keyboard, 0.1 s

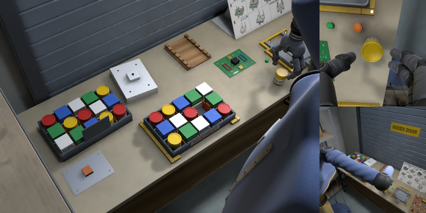R 551 1169 1115, -1 100 -1, 59 0 -81, 71, tips 0 -48 176, 15 46 178, -15 46 178. Base. Camera 1268, 0 79 61, 100 0 0

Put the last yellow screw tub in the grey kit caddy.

-
